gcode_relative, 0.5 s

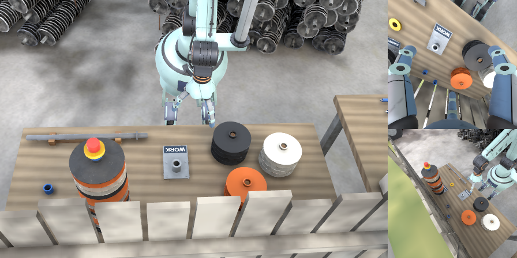R 373 -28 297, 0 0 -100, 0 100 0, 142, tips 0 -82 147, 71 41 147, -71 41 147. Base. Camera 1224 -177 1335, -59 10 -80, 7 99 7

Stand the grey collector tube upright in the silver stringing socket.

G91 G1 X-8.9 Y-51.2 Z-25.5 A0.0 B0.0 C-11.1 S118.7
M100 (thumb) 0.0 14.9 -0.2
M100 (index) -13.8 -7.8 -0.1
M100 (middle) 13.7 -7.8 -0.1
